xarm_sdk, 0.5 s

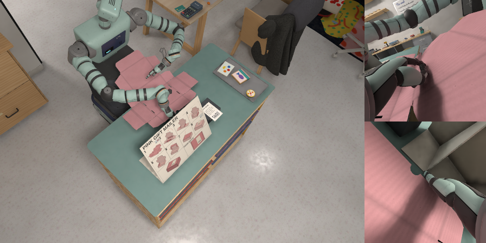R 671 -66 827, -18 -6 -98, 97 -17 -17, 0, tips 54 80 67, 19 68 88, 4 71 93. L 385 82 856, -38 -33 -86, -27 93 -24, 0, tips 28 -65 79, 24 -92 102, 4 -34 54. Base. Camera 1203 -600 2239, -28 36 -89, 73 68 5
right.set_servo_cartesian([670.7, -65.8, 827.2, -170.0, 5.0, 80.7])
right.set_gripper_position(0)
right.move_thumb(54.0, 80.4, 66.6)
right.move_index(19.4, 67.6, 88.3)
right.move_middle(3.8, 71.0, 93.4)
left.set_servo_cartesian([384.9, 82.4, 855.7, -164.5, -26.6, -171.1])
left.set_gripper_position(0)
left.move_thumb(27.6, -65.2, 79.4)
left.move_index(23.9, -92.4, 102.2)
left.move_middle(4.3, -34.1, 53.5)
base.move(0.0, 0.0, 0.0)

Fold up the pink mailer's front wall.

right.set_servo_cartesian([667.0, -67.4, 827.8, -170.0, 5.0, 80.7])
right.move_thumb(53.3, 80.8, 66.4)
right.move_index(19.8, 67.2, 87.8)
right.move_middle(3.7, 71.0, 93.3)
left.set_servo_cartesian([384.9, 82.6, 855.5, -164.5, -26.6, -171.1])
left.move_thumb(27.6, -65.1, 79.4)
left.move_middle(4.3, -34.1, 53.4)
base.move(0.1, 0.1, 0.0)
